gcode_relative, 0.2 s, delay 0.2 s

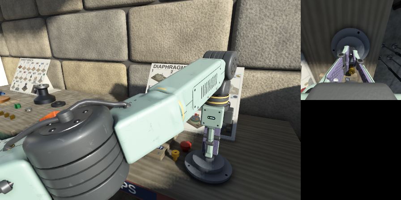R 775 -379 69, 0 0 -100, -100 -4 0, 9. Base. Camera 322 -442 372, 82 47 -33, 49 -87 -1

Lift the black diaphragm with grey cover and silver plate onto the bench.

G91 G1 X0.1 Y0.2 Z-0.6 A0.0 B0.0 C0.0 S0.0
